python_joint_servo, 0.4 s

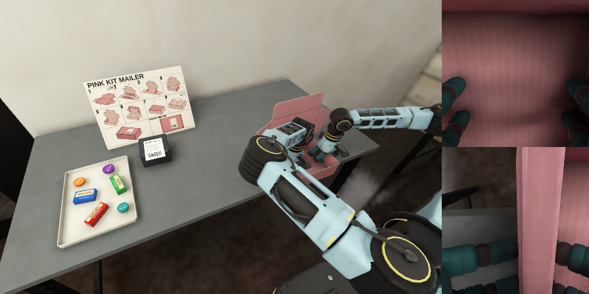R joints 77 35 -92 95 -101 82 151, 476 -125 6, 0 0 -100, 2 100 0, 4, tips 19 -4 103, 19 17 109, -19 17 109, -19 -2 105. L joints 93 20 -111 87 -85 70 156, 479 51 16, 0 0 -100, 0 100 0, 93, tips 19 55 131, 19 -54 131, -19 -54 131, -19 55 131. Torso joints 640. Base. Camera 71 515 701, 66 -27 -70, -38 -92 0
right.servo_j([1.353, 0.615, -1.605, 1.652, -1.764, 1.427, 2.644])
right.gripper.move(0.004)
right.move_thumb(0.019, -0.004, 0.103)
right.move_index(0.019, 0.017, 0.109)
right.move_middle(-0.019, 0.017, 0.109)
right.move_ring(-0.019, -0.002, 0.105)
left.servo_j([1.632, 0.348, -1.932, 1.522, -1.488, 1.229, 2.717])
left.gripper.move(0.093)
left.move_thumb(0.019, 0.055, 0.131)
left.move_index(0.019, -0.054, 0.131)
left.move_middle(-0.019, -0.054, 0.131)
left.move_ring(-0.019, 0.055, 0.131)
torso.move(0.640)
base.move(0.000, 0.000, 0.000)

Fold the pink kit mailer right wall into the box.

right.servo_j([1.334, 0.600, -1.615, 1.620, -1.772, 1.408, 2.615])
right.move_thumb(0.019, -0.007, 0.106)
right.move_index(0.019, 0.013, 0.104)
right.move_middle(-0.019, 0.014, 0.104)
right.move_ring(-0.019, 0.006, 0.103)
left.servo_j([1.613, 0.334, -1.945, 1.498, -1.499, 1.218, 2.711])
left.gripper.move(0.078)
left.move_thumb(0.019, 0.051, 0.133)
left.move_index(0.019, -0.048, 0.133)
left.move_middle(-0.019, -0.056, 0.132)
left.move_ring(-0.019, 0.051, 0.133)
torso.move(0.639)
